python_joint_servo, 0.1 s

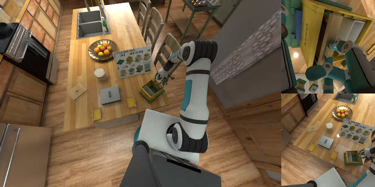R joints -11 54 89 24 61 -113, 529 186 168, -42 27 -87, -22 89 39, 82, tips 0 -107 138, 17 -6 149, -13 -17 93, -10 15 149, -97 -31 140. Torso joints 964. Base. Camera 2 205 968, 40 12 -91, 29 -96 0
arm.servo_j([-0.200, 0.942, 1.555, 0.411, 1.067, -1.964])
arm.gripper.move(0.082)
arm.move_thumb(0.000, -0.107, 0.138)
arm.move_index(0.017, -0.006, 0.149)
arm.move_middle(-0.013, -0.017, 0.093)
arm.move_ring(-0.010, 0.015, 0.149)
arm.move_little(-0.097, -0.031, 0.140)
torso.move(0.964)
base.move(0.000, 0.000, 0.000)

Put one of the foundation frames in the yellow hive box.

arm.servo_j([-0.199, 0.926, 1.581, 0.420, 1.036, -1.983])
arm.gripper.move(0.067)
arm.move_thumb(0.000, -0.106, 0.139)
arm.move_index(0.003, 0.002, 0.141)
arm.move_ring(0.002, 0.005, 0.141)
arm.move_little(-0.098, -0.031, 0.140)
